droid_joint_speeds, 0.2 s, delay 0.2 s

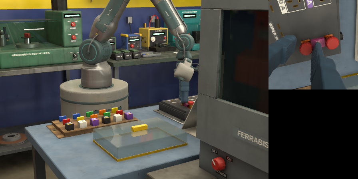R joints -35 25 122 -10 31 162, 417 249 76, 9 -5 -100, 88 -47 10, 34. Torso joints 222. Base. Camera 1659 -702 499, -85 48 -24, 49 87 0

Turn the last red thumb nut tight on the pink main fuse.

[0.02, -0.02, 0.03, 0.26, -0.14, -2.12, 0.56, 0.000, 0.000, 0.000, 0.00]
